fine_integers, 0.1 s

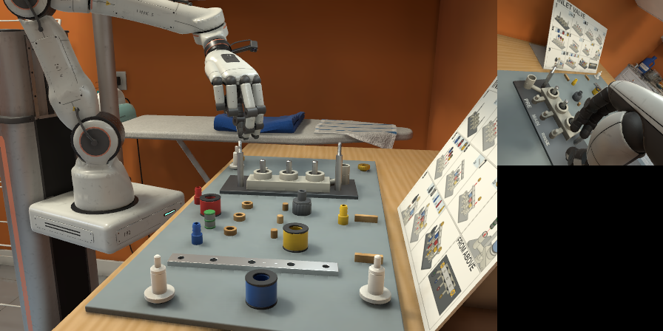R 433 102 127, 12 -6 -99, 80 -58 13, 26, tips 21 43 176, 34 90 178, 9 90 178, -14 57 94, -30 55 84. Base. Camera 957 -792 320, -48 84 -26, 87 50 -1
43255,10179,12723,26981,13726,1168,2551,2147,4334,17633,3369,8997,17793,893,9032,17771,-1390,5711,9407,-3015,5536,8437,0,0,0

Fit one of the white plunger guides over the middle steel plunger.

39586,13091,12075,27931,12860,548,2570,2157,4319,17636,3367,9000,17791,889,8976,17768,-1398,5707,9327,-2994,5549,8369,6,-2,0
